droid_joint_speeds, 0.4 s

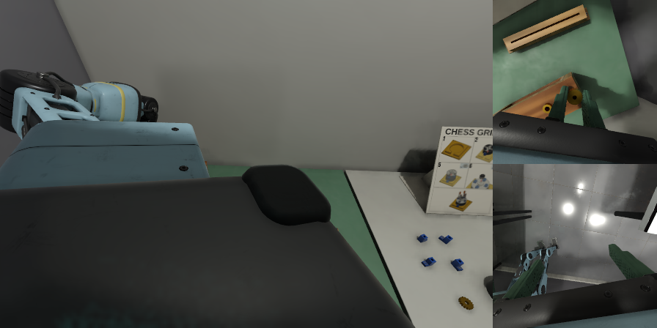R joints 17 116 10 99 118 -98 13, 350 -508 434, 0 0 -100, 0 -100 0, 110. L joints 91 126 -110 75 -78 74 -22, -47 762 124, -17 -11 -98, -52 85 0, 24. Torso joints 491. Base. Head 70 40. Camera 78 79 624, 26 72 -64, 94 -34 0

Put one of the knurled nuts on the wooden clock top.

[0.00, 0.00, 0.00, 0.00, 0.00, 0.00, 0.00, 0.00, 0.00, 0.00, 0.01, -0.01, 0.02, 0.01, -0.02, 0.66, 0.000, 0.000, 0.000, 0.000, 0.00, 0.00]
